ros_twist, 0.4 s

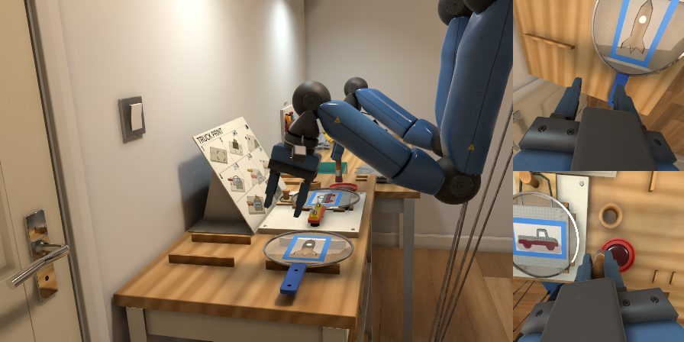R 428 -318 128, 29 6 -95, 25 -97 1, 20. L 470 281 151, 29 5 -96, -96 2 -29, 54. Base. Camera 257 1170 443, 28 -93 -23, -96 -27 -6

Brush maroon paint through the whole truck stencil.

right_twist: {linear: {x: 0.043, y: 0.205, z: 0.023}, angular: {x: 0.00, y: 0.01, z: 0.00}}
right_gripper: {position: 0.000}
left_twist: {linear: {x: 0.000, y: 0.000, z: 0.000}, angular: {x: 0.00, y: 0.00, z: 0.00}}
left_gripper: {position: 0.054}
cmd_vel: {linear: {x: 0.000, y: 0.000}, angular: {z: 0.000}}
